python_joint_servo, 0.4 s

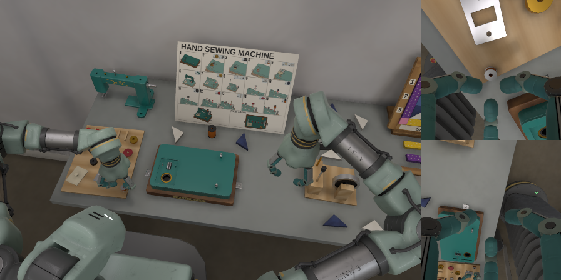R joints 114 62 -93 114 -118 128 28, 411 -329 290, 0 0 -100, -94 34 0, 41, tips 0 -29 147, 25 15 146, -25 15 146. L joints 85 40 -102 118 -129 94 54, 423 169 55, 0 1 -100, 100 5 0, 24, tips 0 21 133, 17 -10 132, -17 -10 132. Torso joints 409. Base. Camera -35 -185 1047, 56 8 -83, 15 -99 1
right.servo_j([1.982, 1.087, -1.615, 1.989, -2.065, 2.230, 0.485])
right.gripper.move(0.041)
right.move_thumb(0.000, -0.029, 0.147)
right.move_index(0.025, 0.015, 0.146)
right.move_middle(-0.025, 0.015, 0.146)
left.servo_j([1.489, 0.699, -1.777, 2.055, -2.254, 1.648, 0.937])
left.gripper.move(0.024)
left.move_thumb(0.000, 0.021, 0.133)
left.move_index(0.017, -0.010, 0.132)
left.move_middle(-0.017, -0.010, 0.132)
torso.move(0.409)
base.move(0.000, 0.000, 0.000)

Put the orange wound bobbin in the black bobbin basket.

right.gripper.move(0.042)
right.move_thumb(0.000, -0.028, 0.146)
right.move_index(0.025, 0.015, 0.147)
right.move_middle(-0.025, 0.015, 0.147)
left.servo_j([1.425, 0.689, -1.798, 2.022, -2.301, 1.601, 0.942])
left.gripper.move(0.025)
